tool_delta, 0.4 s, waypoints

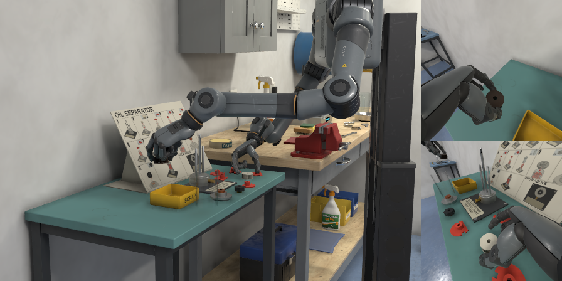R 135 475 2043, 18 77 -62, -98 7 -19, 39, tips 17 9 124, 27 84 125, 6 43 74, -13 40 67. L -139 329 1580, -20 86 46, 86 -6 50, 21, tips 17 -21 123, 26 -72 125, 6 -45 63, -13 -42 57. Base. Camera 502, 0 17 98, 100 0 0

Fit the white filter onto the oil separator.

R493501509500500501492t500504500i500493500m500500500r500500500 L500500500500500500485t501488498i499512497m500500500r500500500 B500500500
